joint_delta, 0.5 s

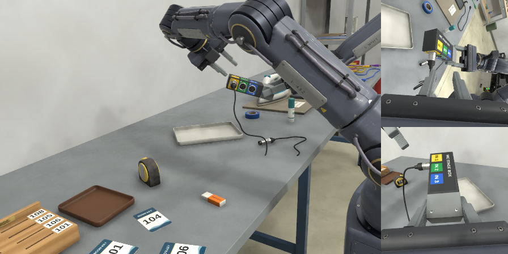R joints 25 22 28 119 114 21 21, 542 -103 983, 72 60 -35, 64 -77 -1, 56. L joints -1 44 15 49 21 89 -26, 575 44 1081, -13 -77 -62, -56 -46 69, 32. Torso joints 433. Camera -72 819 1229, 70 -65 -31, -70 -72 -7

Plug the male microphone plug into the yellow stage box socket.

R335557369378106398944490 L500499500501500499500500
